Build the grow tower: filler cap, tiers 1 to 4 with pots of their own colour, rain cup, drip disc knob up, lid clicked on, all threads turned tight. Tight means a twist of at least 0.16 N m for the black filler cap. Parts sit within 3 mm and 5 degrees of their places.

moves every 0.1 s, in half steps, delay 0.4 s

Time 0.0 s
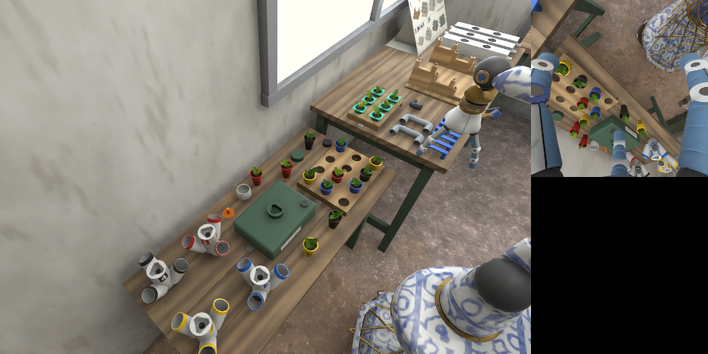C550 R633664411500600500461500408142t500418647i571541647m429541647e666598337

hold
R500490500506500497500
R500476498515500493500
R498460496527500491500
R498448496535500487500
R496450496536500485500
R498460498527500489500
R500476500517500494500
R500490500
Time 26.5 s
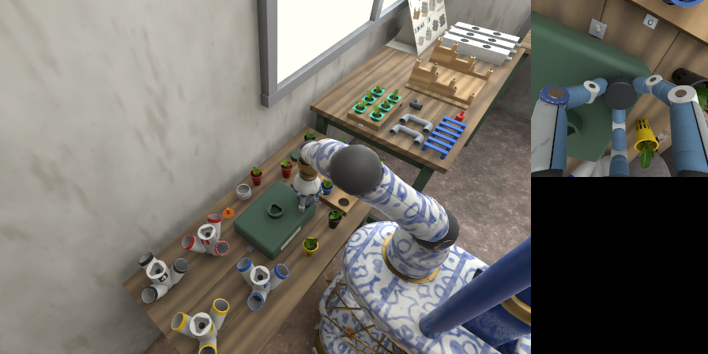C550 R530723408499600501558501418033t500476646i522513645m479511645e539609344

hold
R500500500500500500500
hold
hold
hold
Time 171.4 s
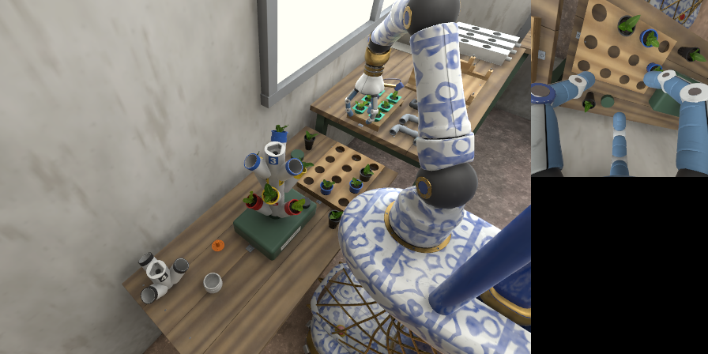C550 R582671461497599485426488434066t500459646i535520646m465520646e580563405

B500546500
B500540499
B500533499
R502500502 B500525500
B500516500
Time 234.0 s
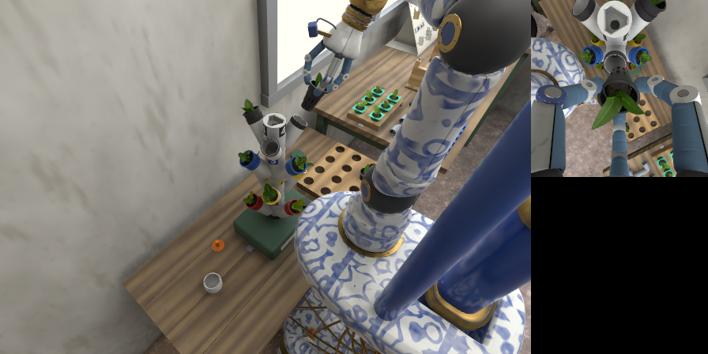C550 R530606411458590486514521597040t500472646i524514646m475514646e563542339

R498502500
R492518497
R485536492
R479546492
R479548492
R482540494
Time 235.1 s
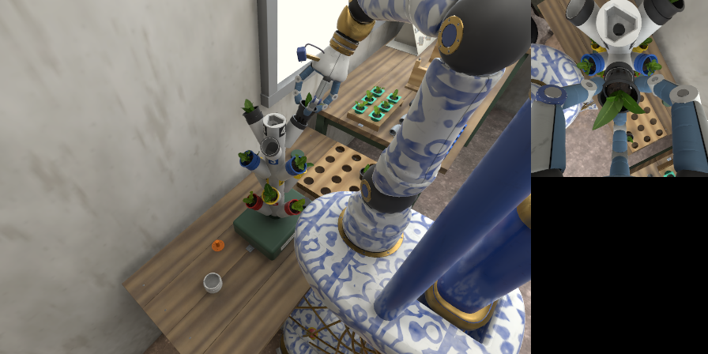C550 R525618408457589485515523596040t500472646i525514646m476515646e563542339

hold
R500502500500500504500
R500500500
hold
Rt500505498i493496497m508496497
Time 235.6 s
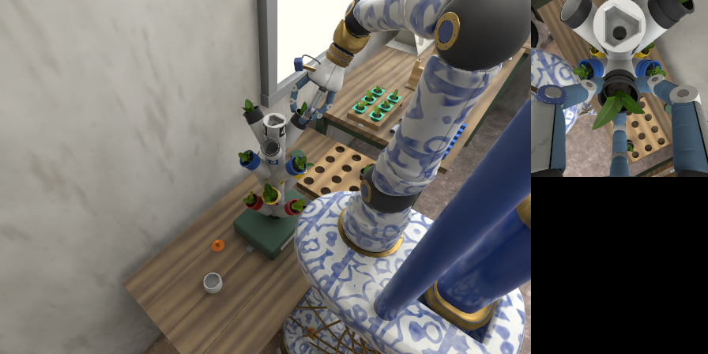C550 R522624407453587483513526596040t500472646i524514646m476514646e563542341

Rt500502499i497499499m503498499
Rt500499500i501500500m499500500
Rt500499500i501501500m499501500
Rt500498500i502501500m499501500
Rt500498500i502501500m498501500
Rt500495500i504502500m496502500
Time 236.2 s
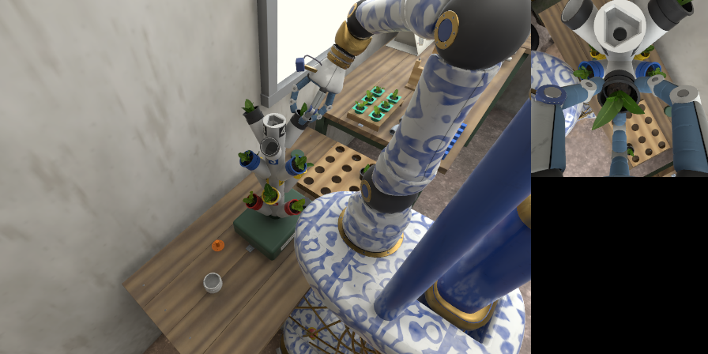C550 R522624406452586483513526596041t500472646i524514646m475514646e563542341

Ri504502500
Rt500496500
Ri502501500
Rm499501500
hold
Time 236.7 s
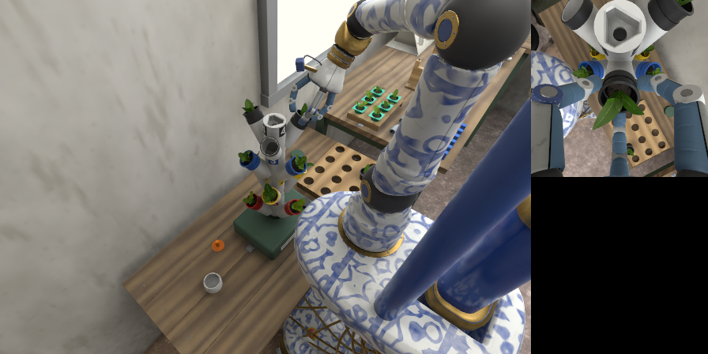C550 R522624406452586483513526596050t500467646i528517646m471517646e563542341

hold
R510486503
R517470508
R523462508
R525462508t500496500i504502500m497502500
R531468513498502498500t500495500i505503500m495502500
R540478518497506494500m496502500
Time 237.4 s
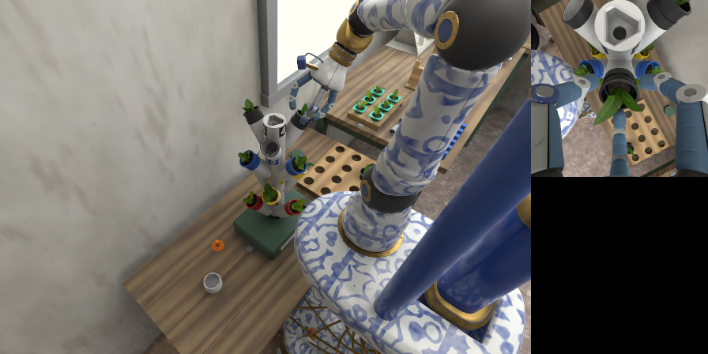C550 R524622407452586483513526596055t500464646i531518646m469518646e563542341

R555508529495512489500
R572538541493516485500
R582556548492518481500
R586564549492522479500
R588566549494522479500
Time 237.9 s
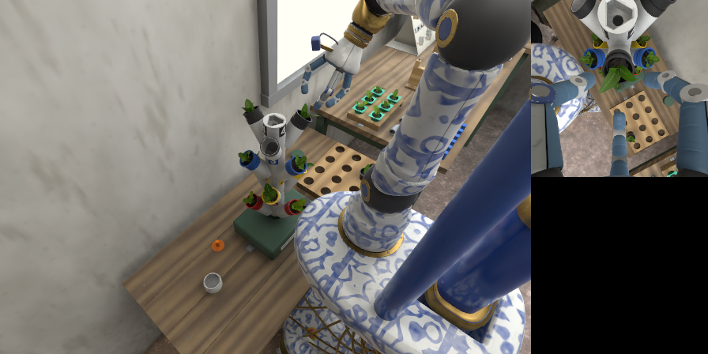C550 R533614411454587484516527595065t500460646i535520646m465520646e563542341

R588568549494522479500
R588568551496522478500
R589568551496524478500
R586570549498524478500e515520572
R582574546498524480500
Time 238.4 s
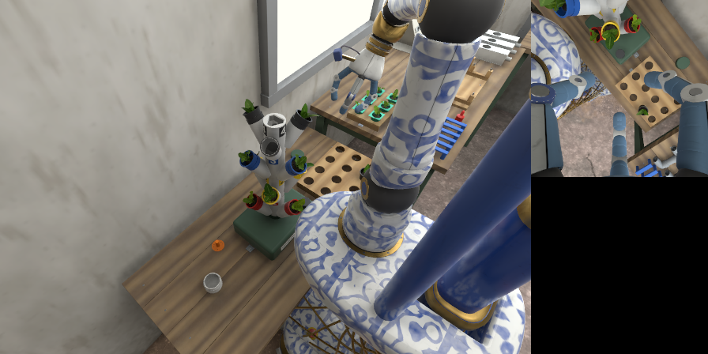C550 R556630423465592484538529588066t500459646i535521646m465520646e563542357

R578580544500524480500
R572588541500524478500
R561596536500524478500
R549604531502524480500
R534612521504524480500
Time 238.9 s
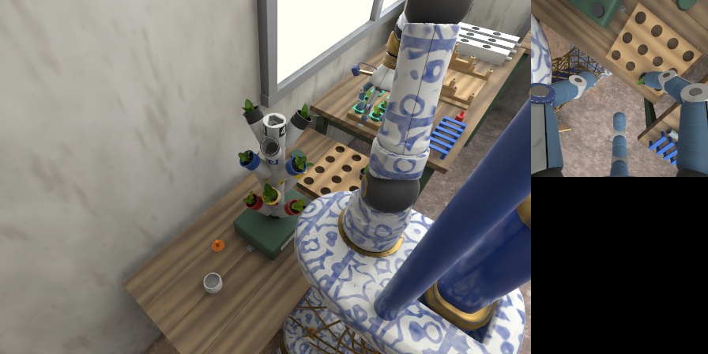C550 R582652437480597486563523574066t500459646i535521646m465520646e567549382

R519618512504524480500
R506620505504524480500
R500622502504524480500
R498618500506522480500
R496610500506520480500
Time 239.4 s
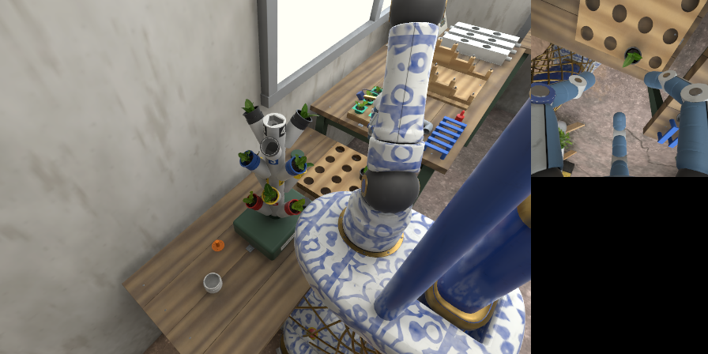C550 R594678444494599488580512559066t500459646i535521646m465520646e569558398

R496586500505516486500
R496560500505512490500
R498530500
R498508500502502498500
R500500500
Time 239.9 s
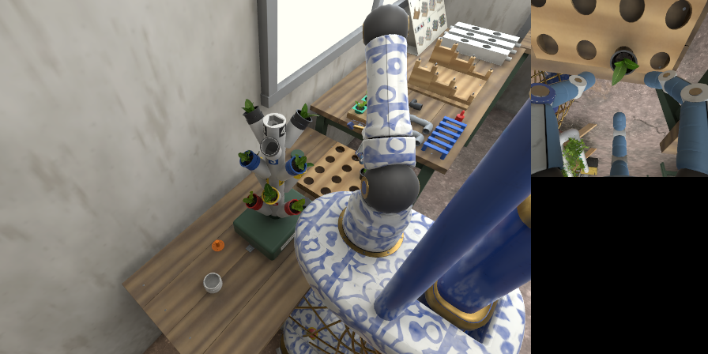C550 R595710444509599490591496541066t500459646i535521646m465520646e563578417

hold
R500502500
R502518500
R504538502t500502500i498499500m502499500
R504548502i498498500m503498500
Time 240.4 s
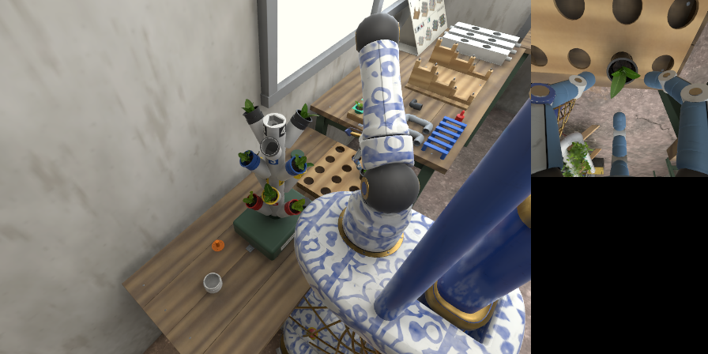C550 R595714444511599491592493538066t500459646i535521646m465520646e562581419

R504550500t500505500i493496499m507496499
R502546500t500500501i500499500m501500500
R500538500t500504499i496498499m504498499
R500520500t500499501i501501501m498501501
Rt500499500i501501501
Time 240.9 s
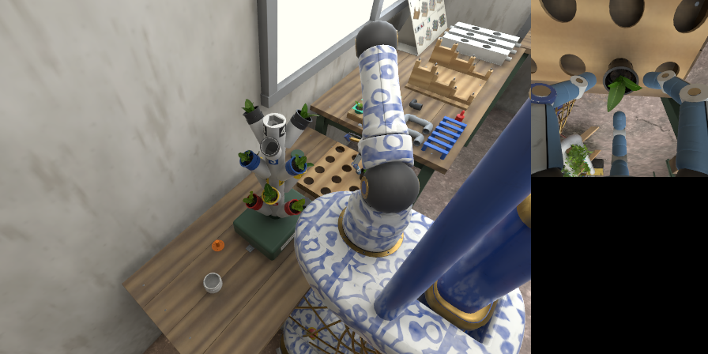C550 R595724444511599491592493538060t500462646i533519646m468518646e564589423

hold
Rt500503500i498499500m502499500
R500500500t500505500i496497500m505497500
hold
Rt500505500i496498500m505497500
Rt500505500i496498500m505497500
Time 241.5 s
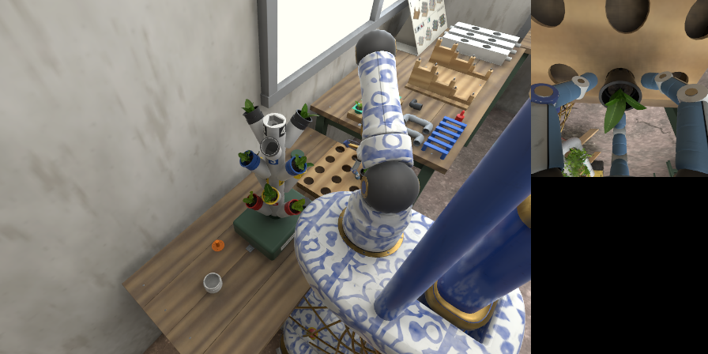C550 R596729444511599491592493538059t500462647i532519647m468519647e565593425

Rt500505500i496498500m505497500
Rt500505500i496498500m505497500
Rt500502500i499500500m501500500
Rt500503499i495497498m505497498
Rt500506498i491495497m509495496
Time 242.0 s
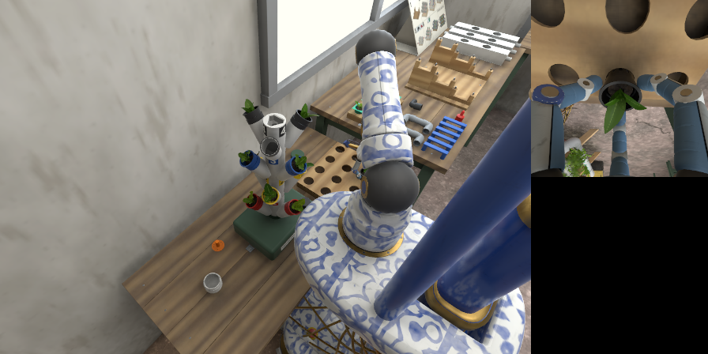C550 R596729444511599491592493538045t500469647i527516647m474515647e565593425

Rt500508497i488493496m512493495
Rt500508497i489493496
hold
hold
R500476500
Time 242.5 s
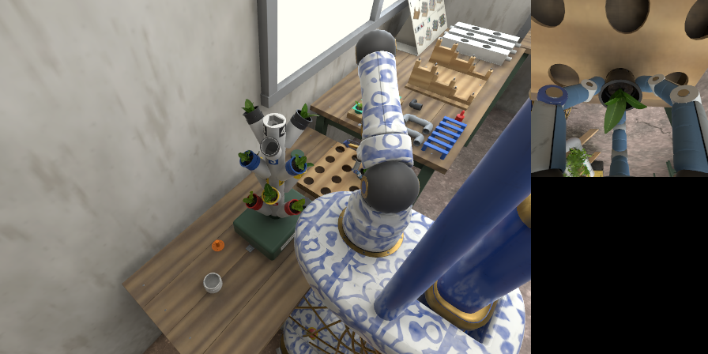C550 R595729444511599491592493538040t500472647i525515646m477513646e565593425

R498452500
R496438500500498500500
R490430501500494500500
R480416502502482502500
R466402503504472502500
R451394503506466501500m510496496
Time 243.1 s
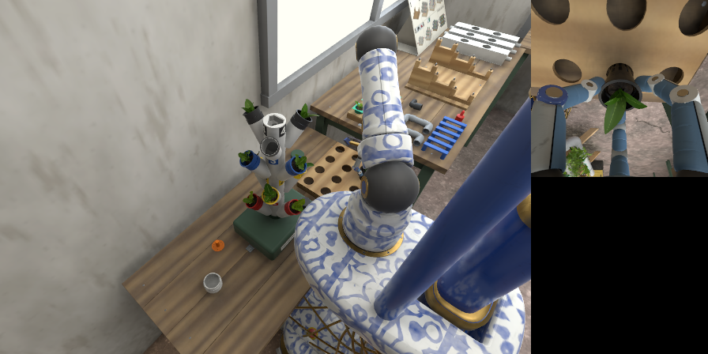C550 R595724444511599492592493538039t500472646i525514646m477513646e564589423

R441390504506462501500
R439388506506460501500
R439390504506460501500
R437388506506460499500
R439390506506460497500
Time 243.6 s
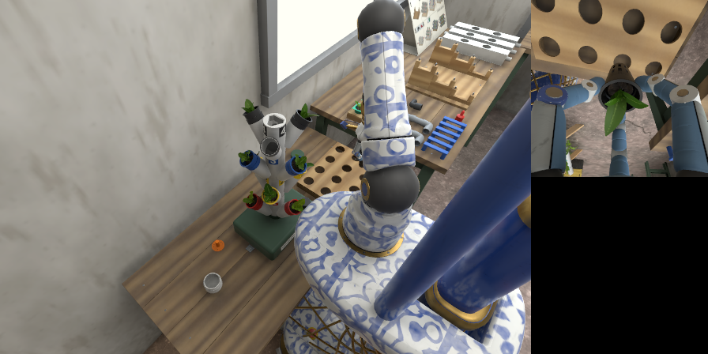C550 R588700445511599498583492555038t500473646i525514646m478512646e558569410

R437388506506460497500
R439390506506460497500
R437388506506460497500
R439388506507460495500
R439388508507460493500m510497497
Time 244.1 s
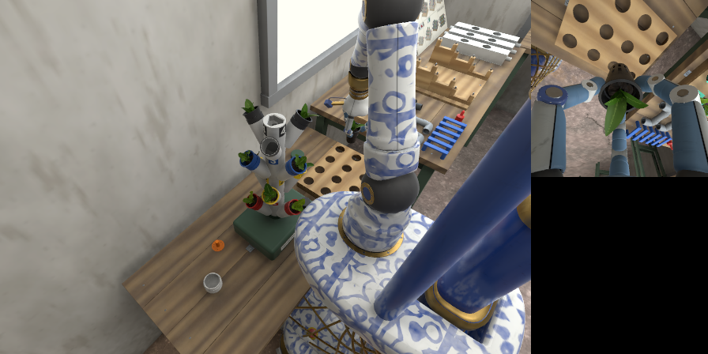C550 R571670447511599509557486581038t500473646i525514646m478512646e552550385

R437388508507462493500
R435390504507462493500
R434392498507460491500
R431394485507460489500
R429402469507462489500
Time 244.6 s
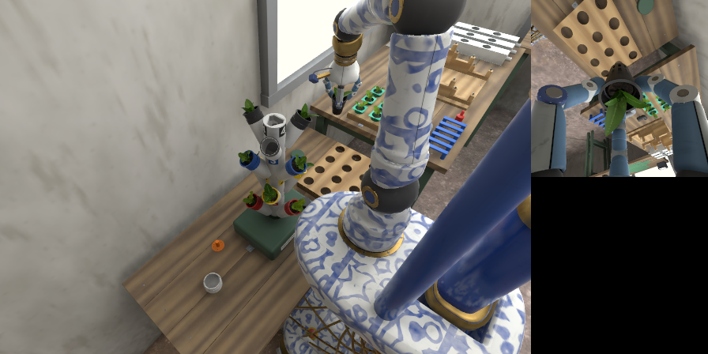C550 R555639449510597520523478595038t500473646i525514646m478512646e556543363

R427416445507462489500
R427434425507462489500
R433456407507464489500
R438476394507464487500e536506443
R443490386508464485500
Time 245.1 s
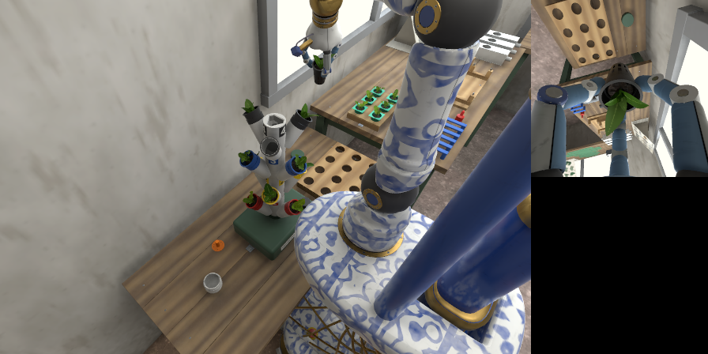C550 R537611446510595530485471595038t500473646i526514647m478513646e561541352

R447498382506464484500
R449504383506464484500
R449506381506464482500
R447506380506464482500
R449508383506464482500
